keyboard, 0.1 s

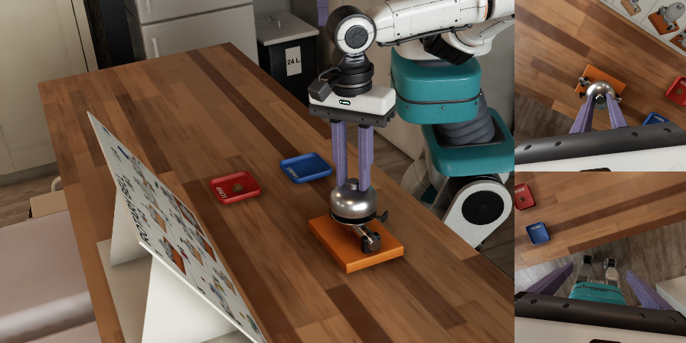R 112 450 1505, 0 100 0, 7 0 100, 128. L 110 572 940, 0 100 0, -85 0 53, 30. Base. Camera 1616, -5 50 87, 100 9 0

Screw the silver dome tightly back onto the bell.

L> x30
